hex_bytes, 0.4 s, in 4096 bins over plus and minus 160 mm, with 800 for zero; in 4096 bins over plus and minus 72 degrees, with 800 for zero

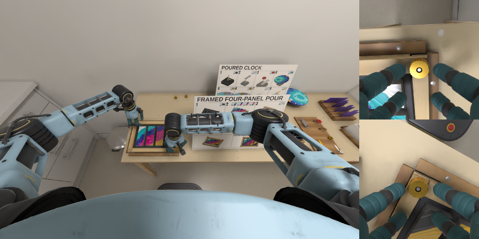R -22 603 221, 1 100 0, -89 0 -47, 29, tips 19 -23 131, 19 23 131, -19 22 131, -19 -22 131. L -245 603 372, 1 100 -1, 5 1 100, 28, tips 19 22 131, 19 -22 131, -19 -22 131, -19 22 131. Base. Head 0 57. Camera 646, 0 84 54, 100 0 0

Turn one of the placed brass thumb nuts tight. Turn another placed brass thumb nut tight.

8518AA7FF80B7FD2C3BCE8008008008008008008008008008008008008548AB80280580E274BEF800800800800800800800800800800800800800800800800800
